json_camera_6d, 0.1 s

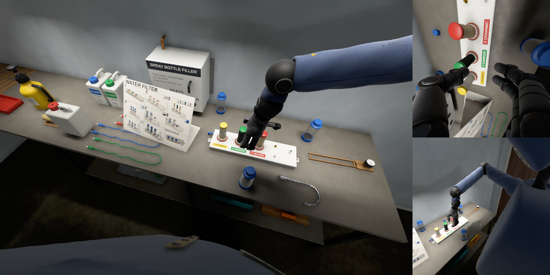R 186 -3 795, -4 37 93, -27 89 -37, 51, tips 0 -38 177, 15 37 178, -15 36 179. Base. Camera 824, 0 -61 -80
{"arm": {"position": [0.186, -0.003, 0.795], "rotation": [0.961, 0.268, -0.070, -0.275, 0.889, -0.367], "gripper": 0.051, "thumb": [0.000, -0.038, 0.177], "index": [0.015, 0.037, 0.178], "middle": [-0.015, 0.036, 0.179]}, "base": [0.000, 0.000, 0.000]}

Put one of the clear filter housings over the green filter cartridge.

{"arm": {"position": [0.186, 0.007, 0.786], "rotation": [0.993, 0.120, -0.010, -0.115, 0.918, -0.381], "gripper": 0.052, "thumb": [0.000, -0.038, 0.177], "index": [0.015, 0.037, 0.178], "middle": [-0.015, 0.036, 0.178]}, "base": [0.000, 0.000, 0.000]}
